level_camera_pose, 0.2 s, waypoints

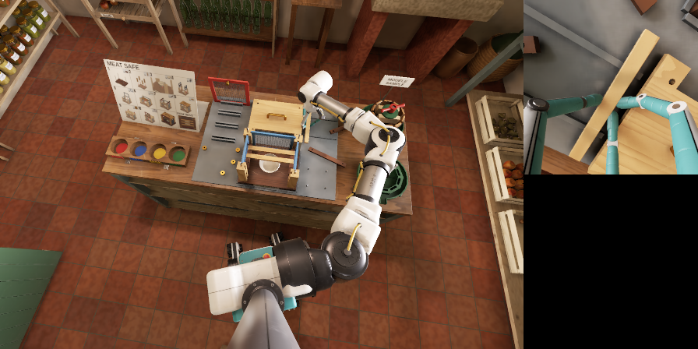R 227 1043 671, 0 100 0, -99 0 15, 18, tips 0 -19 199, 10 9 197, -10 9 197. Base. Camera 1071, 0 93 36, 100 0 0
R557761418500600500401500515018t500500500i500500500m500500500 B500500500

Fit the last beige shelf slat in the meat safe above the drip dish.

R557760418500600500401500515021t500530488i476481488m524480487
